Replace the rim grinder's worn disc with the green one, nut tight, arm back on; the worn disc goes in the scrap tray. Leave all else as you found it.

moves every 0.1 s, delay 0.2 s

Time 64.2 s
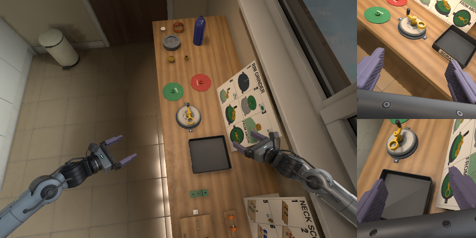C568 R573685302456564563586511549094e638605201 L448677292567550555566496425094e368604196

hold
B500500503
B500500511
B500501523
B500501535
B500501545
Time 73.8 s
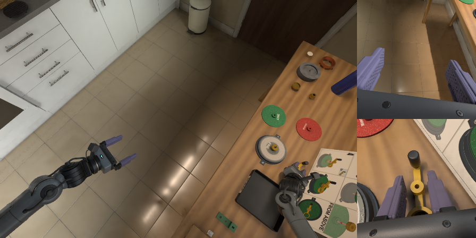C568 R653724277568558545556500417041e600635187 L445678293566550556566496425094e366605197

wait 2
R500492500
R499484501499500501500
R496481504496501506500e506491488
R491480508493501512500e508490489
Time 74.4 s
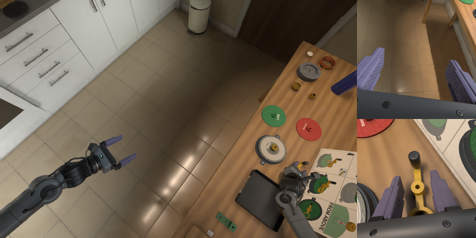C568 R653723277568558545556500417042e601635187 L445677293566550556566496425094e366605197

R486480512491501515500
R482482514490501516506
R479486517490502516500
R478490518490502516500
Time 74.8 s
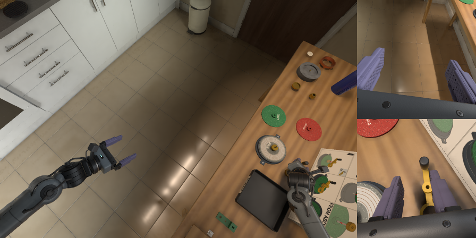C568 R649714280558572538555501416042e604631182 L445677293566550556566496425094e366605197

R478493518490502517500
R478495518490501517500
R476498519490501517500
R475500519490502517500
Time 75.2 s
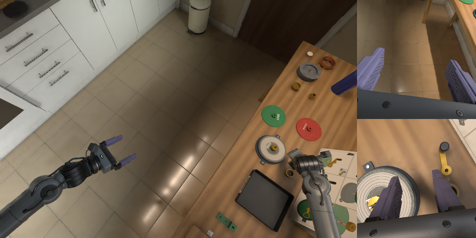C568 R640709288540588525552501415048e597637189 L445677293566550556566496425094e366605197

R475502519490502517500
R476504519490501516500
R479507516491501514500
R484509512493501512500
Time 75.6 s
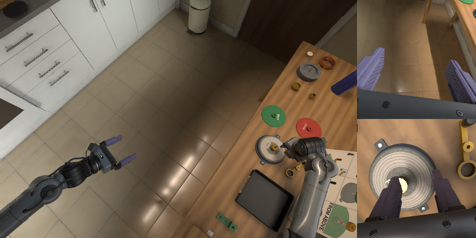C568 R630709295517598511550501413048e580648213 L445677293566550556566496425094e366605197

R491514506496501507500
R497517502
R500516500
R500512501
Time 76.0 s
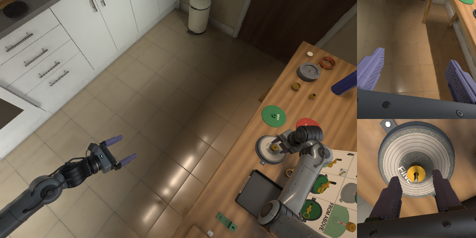C568 R623713301500600501549500413048e576648229 L445677293566550556566496425094e366605197

R500507501
hold
R500500499
hold
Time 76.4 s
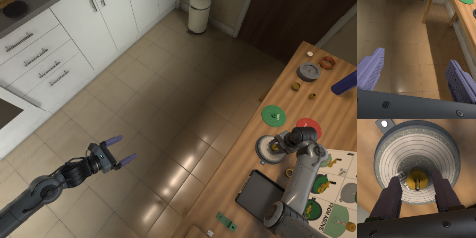C568 R623718301500600500549500413048e579648228 L445677293566550556566496425094e366605197

R500500500500503500500
R500500500500523500500
R500500500500544500500
R499501500500552500500
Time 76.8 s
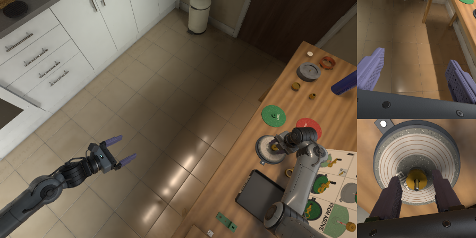C568 R623718301500600500547500412048e579648227 L445677293566550556566496425094e366605197

R500501500500554500500
R500501500500554500500
R500501500500554500500
R500501501500554500500
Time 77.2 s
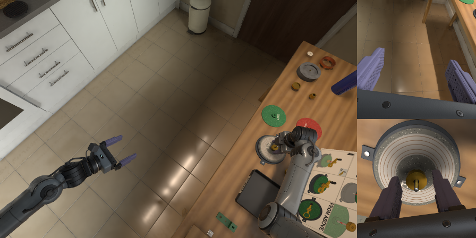C568 R623719301500600500475500403048e574648227 L445677293566550556566496425094e366605197

R500501501499554500500
R500500500499554500500e494499508
R500500500500553499500
R499501500500553499500
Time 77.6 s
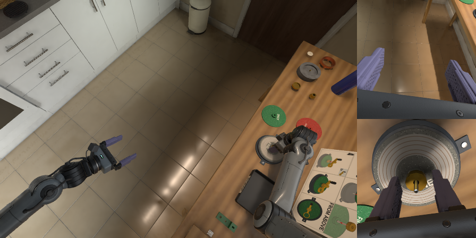C568 R623719301499600500411500454048e571649229 L445677293566550556566496425094e366605197

R500502500499554500500
R500501500500554500500
R500500500500554500500
R500501500499553500500
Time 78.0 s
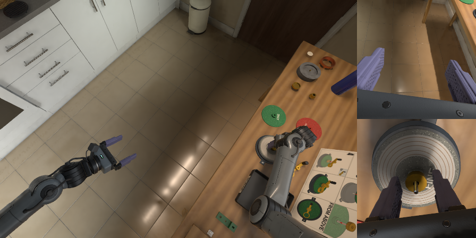C568 R623720301500600500406500535048e568648233 L445678293566550556566496425094e366605197

R501501501499553500500e495494524
R501500500500554500500
R499500500500554500500
R499501500499554500500
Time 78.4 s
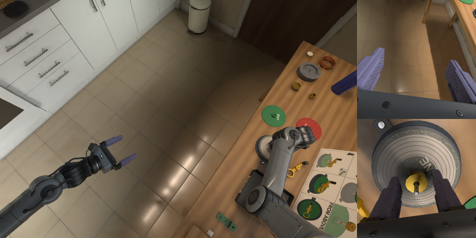C568 R623720301500600500462500593048e566646241 L445678293566550556566496425094e366605197

R500501500499553500500
R501501500500553500500
R500501500500554500500
R499501500499554500500
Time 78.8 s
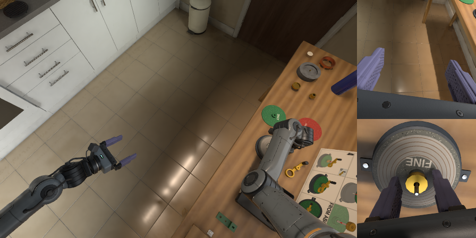C568 R623720301500600500544500590048e562642253 L445678293566550556566496425094e366605197

R500500501499554500500
R500500500500554500500
R500501499500554500500
R500501500500554500500
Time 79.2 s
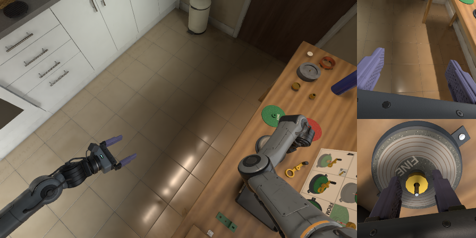C568 R623720301500600500596500528048e559635264 L445678293566550556566496425094e366605197

R501500501499551499460
R501500500499536499460
R500500500500519500460
R500500499500508500460
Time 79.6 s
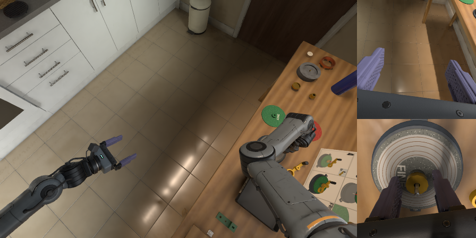C568 R623721301500600500586500449048e557629273 L445678293566550556566496425094e366605197

R499500500500502500469
hold
hold
hold
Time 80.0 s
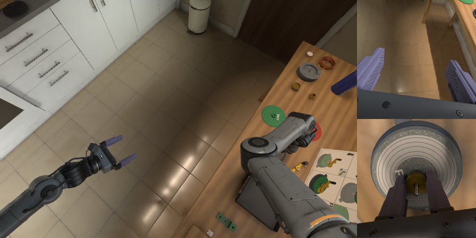C568 R623721301500600500576500435031e557627275 L445678293566550556566496425094e366605197

hold
R500500500500477500500e500509490
R500500500500453500500
R500500500500446500500
R500500500500446500500
R500500500500445500500
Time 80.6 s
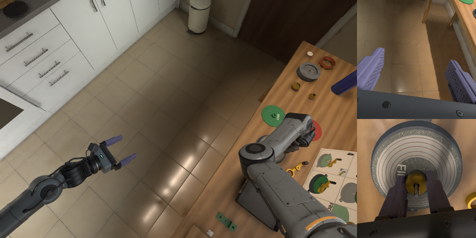C568 R623721301500600500597500474031e558630271 L445677293566550556566496425094e366605197

R500500500500445500500
R500500500500446500500
R500500500500446500500e507515473
R500500500500446500500
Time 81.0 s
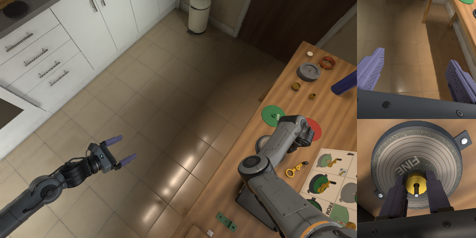C568 R623721301500600500584500555031e559637263 L445678293566550556566496425094e366605197

R500500500500446500500
R500500500500446499500
R500500500500446500500
R500500500500446500500
